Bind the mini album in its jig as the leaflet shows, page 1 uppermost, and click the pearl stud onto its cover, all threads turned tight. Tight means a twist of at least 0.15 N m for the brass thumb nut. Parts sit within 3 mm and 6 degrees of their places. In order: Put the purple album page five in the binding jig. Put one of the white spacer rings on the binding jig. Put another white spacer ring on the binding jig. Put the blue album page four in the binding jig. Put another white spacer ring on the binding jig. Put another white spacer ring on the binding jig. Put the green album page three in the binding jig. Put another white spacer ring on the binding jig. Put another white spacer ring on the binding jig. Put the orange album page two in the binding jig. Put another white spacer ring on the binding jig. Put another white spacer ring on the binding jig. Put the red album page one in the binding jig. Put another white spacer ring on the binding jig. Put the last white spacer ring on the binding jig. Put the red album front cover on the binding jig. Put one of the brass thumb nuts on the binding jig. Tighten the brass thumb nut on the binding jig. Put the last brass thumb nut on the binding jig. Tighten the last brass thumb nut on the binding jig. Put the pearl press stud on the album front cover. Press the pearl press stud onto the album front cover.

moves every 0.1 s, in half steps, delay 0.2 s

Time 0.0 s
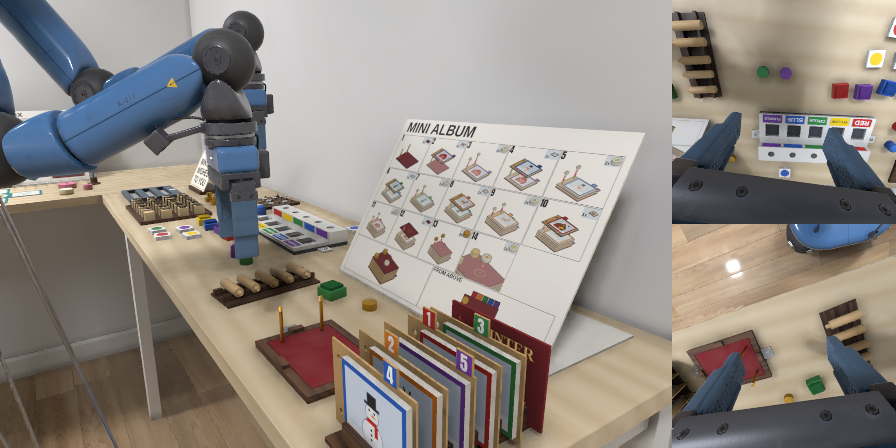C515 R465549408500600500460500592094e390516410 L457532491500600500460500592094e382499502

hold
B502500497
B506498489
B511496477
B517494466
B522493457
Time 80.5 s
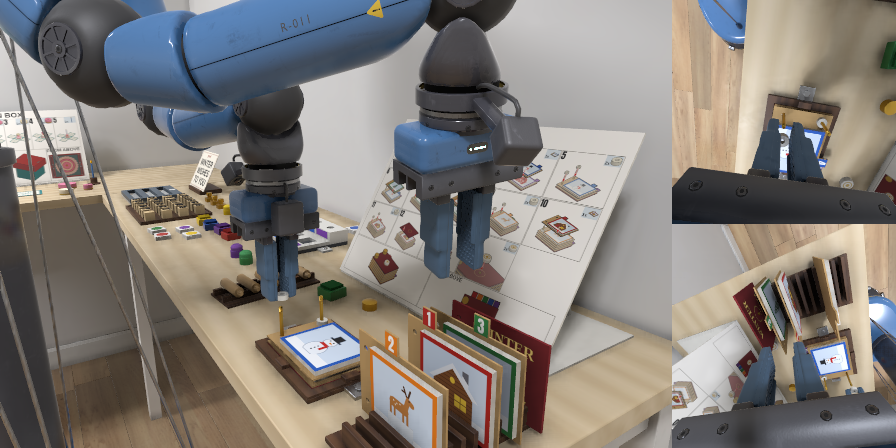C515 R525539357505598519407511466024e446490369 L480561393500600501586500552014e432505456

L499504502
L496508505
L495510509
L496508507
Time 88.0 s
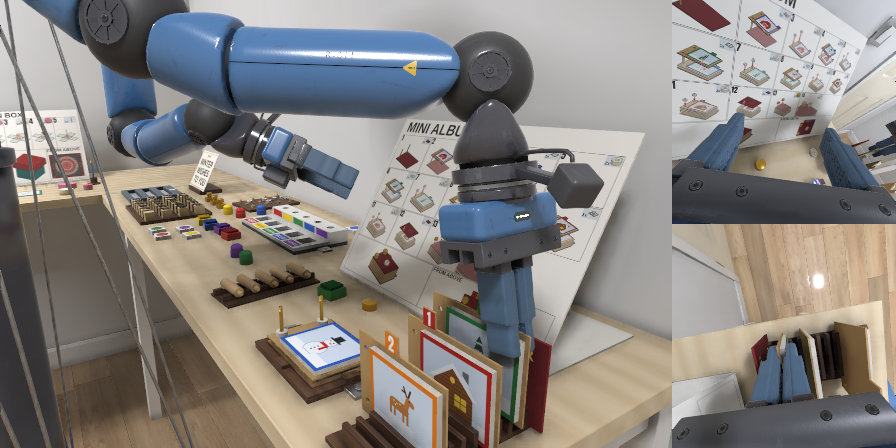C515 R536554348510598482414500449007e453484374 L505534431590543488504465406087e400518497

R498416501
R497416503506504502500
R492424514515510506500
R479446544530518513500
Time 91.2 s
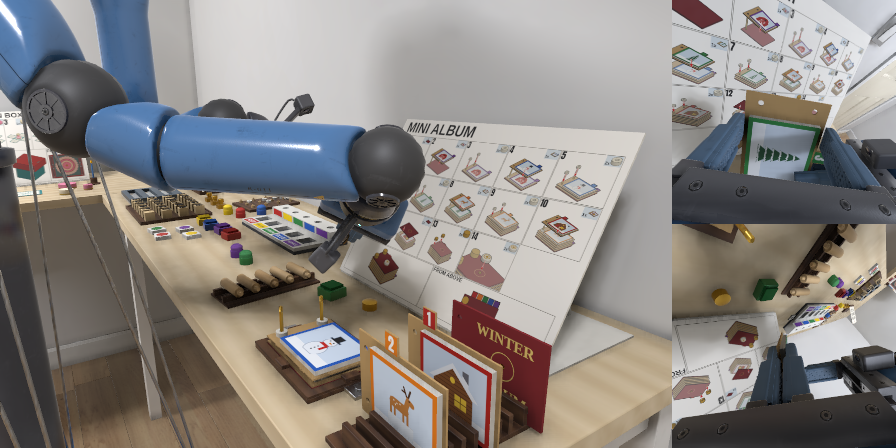C515 R503548419486551585410457512007e433503381 L510536430590543488504465406087e402518495

hold
R500500500500500500517
hold
hold
hold
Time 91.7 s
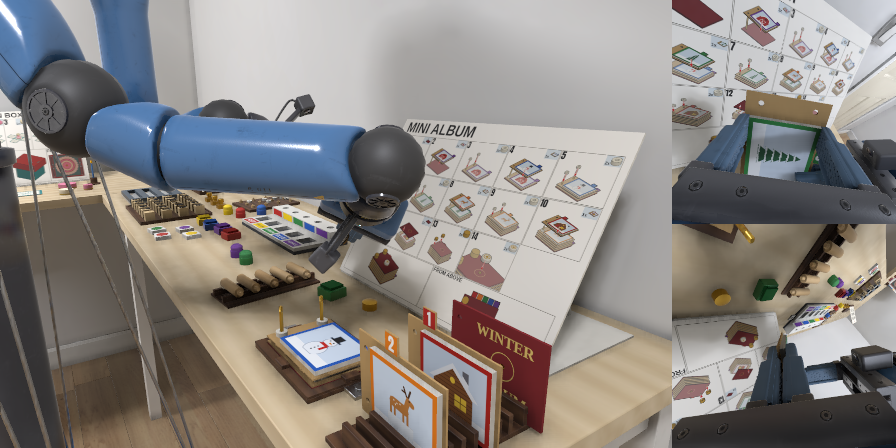C515 R503548419486551585410457511007e433503381 L510536430590543488504465406077e402518495

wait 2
R499498498 L499500502
R501492490 L497506510
R502486478499500498500 L496512520498498501500
R507476454494496492500 L492518521488486511500
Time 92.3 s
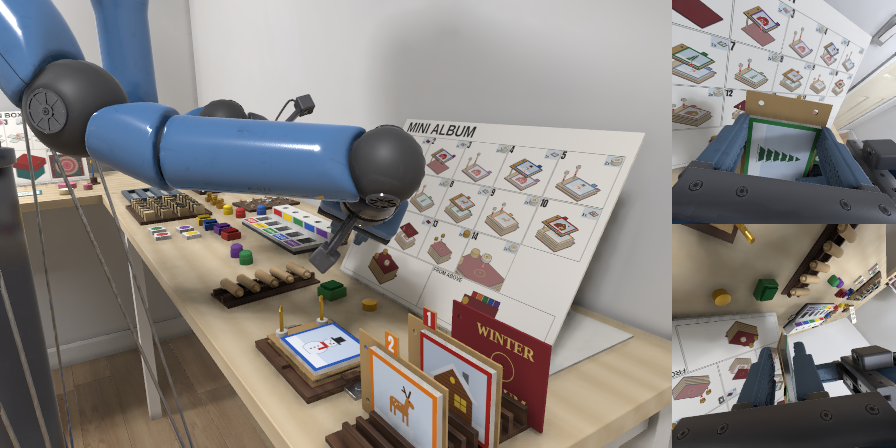C515 R503548419486551585410457511024e433503381 L510536430590543488504465406077e402518495

R512472431486492483500 L490522512477472520500
R516476409477486472500 L489522486472462525500
R517486392468482466495 L485522464471458529500
R518494387464478465500 L483518449470458531500
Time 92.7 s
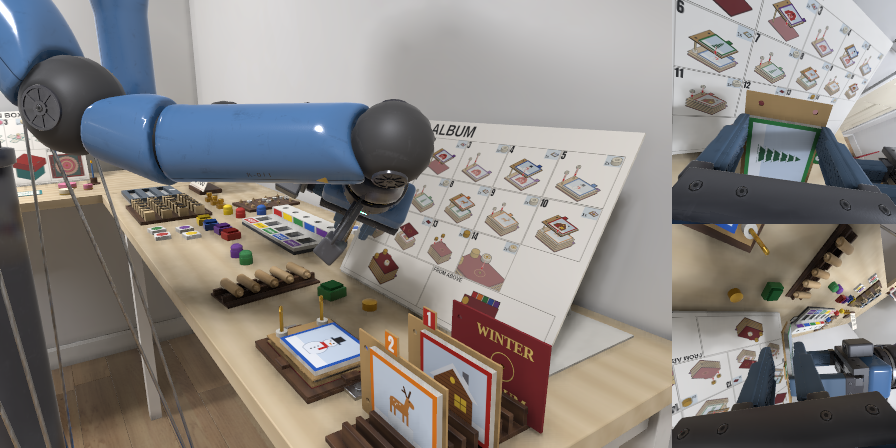C515 R504543409488557581407464511024e434502377 L508540434587549493517457411077e402518495

R520496389463474469500 L483518445471458529500
R518496395461472470500 L483518445471458529500
R519496399460470472500 L482518447471458529500
R516496401459468476500 L482518449471456529500
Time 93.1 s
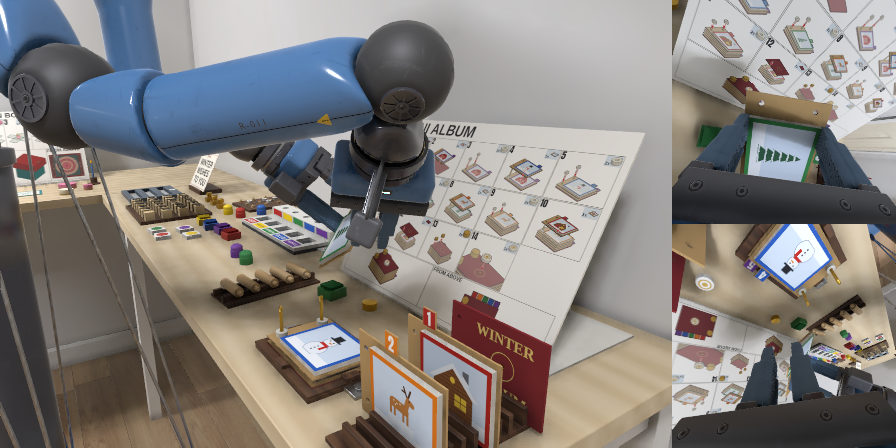C515 R508541385493578563400491501019e436499372 L505545424574567507553447434077e412517482

R516496396458468479500 L482518449473456530500
R518496389457466483500 L482518449475456530500
R519500385456466487500 L482518447476454531500
R517510399459466490500 L481518444477454529500
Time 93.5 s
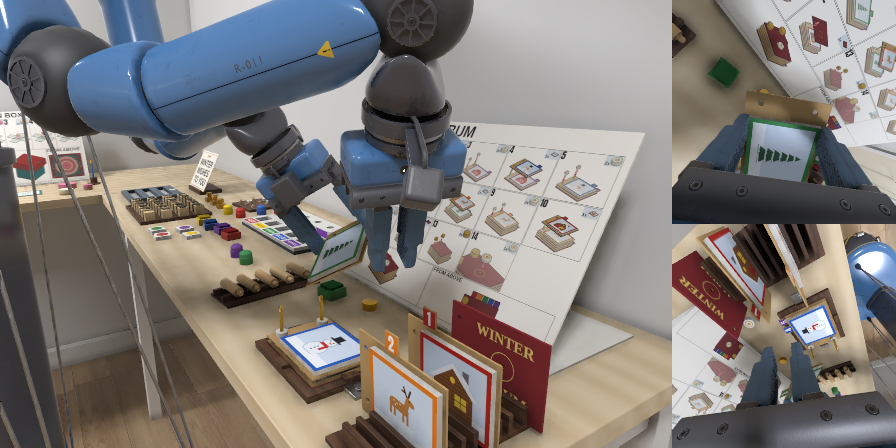C515 R512540362498594535403506478019e439496368 L501549412554583512581451468077e422512469

R514522423464470496500 L479518442477454529500
R508526459475480499500 L480518440477454529500
R501524488488490499500 L481516442478452527500
R498516499494496498500 L483518451480454527500
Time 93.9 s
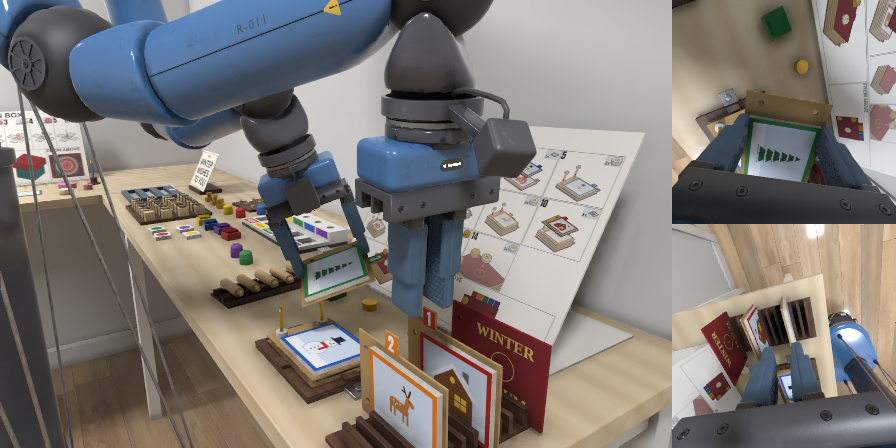C515 R516542340500600506412502453019e442493365 L497554400530595512595469508077e431505457

L484520462482458526500
L490516476486468519500
L495512490492480512500
L499506498
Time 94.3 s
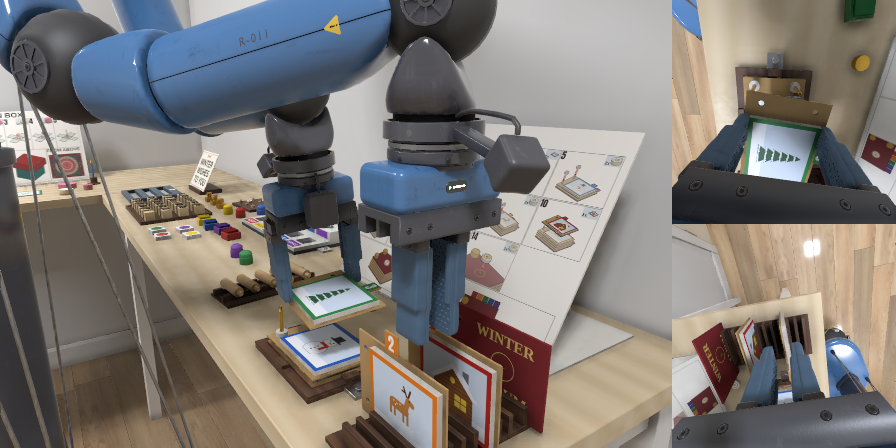C515 R516546338500600500414500449019e441494366 L493558389506600503590493544077e439497449

L500502500499498502500
hold
hold
L495504509
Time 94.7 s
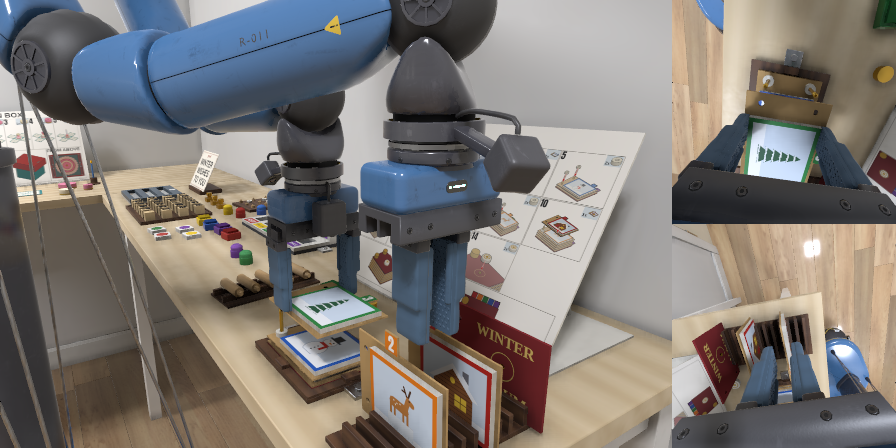C515 R516546338500600500414500449019e441494366 L492560387500600500586500552077e441496448

L491508516
L489512516
L493512510
L496510505500502500500
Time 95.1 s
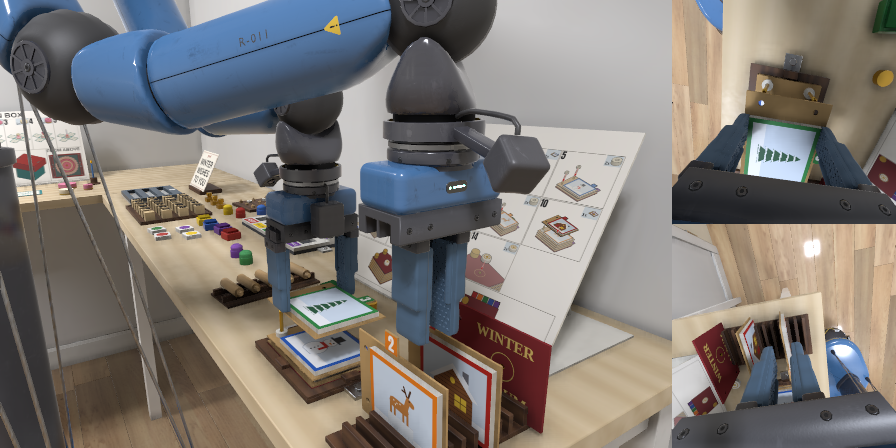C515 R516546338500600500414500449019e441494366 L491561389500600500586500552077e440497450

L498508501
L500508500
L500510500
L500518500
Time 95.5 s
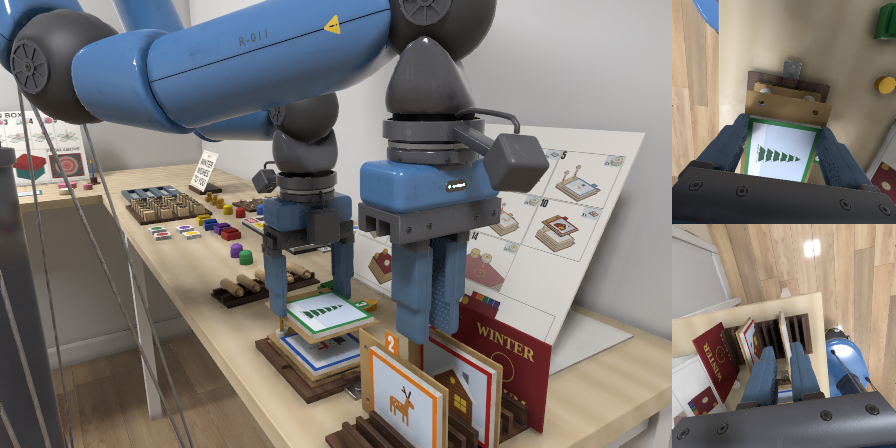C515 R516546338500600500414500449019e441494366 L490563390500600500586500551077e439499451

L499526502
L499518502
L500506500
hold
